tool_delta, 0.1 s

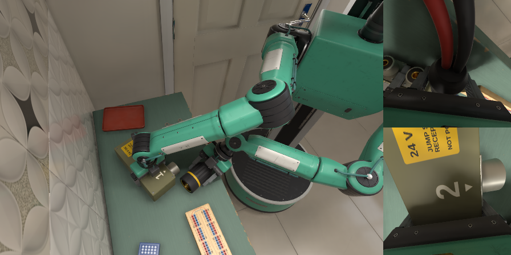R -113 800 347, -2 100 3, 74 0 67, 100. L 70 795 347, -56 78 -29, 67 22 -71, 70. Camera 1624, 4 82 58, 100 -5 0

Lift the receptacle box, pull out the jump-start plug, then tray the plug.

R500501504503501501490 L503500501499500500490
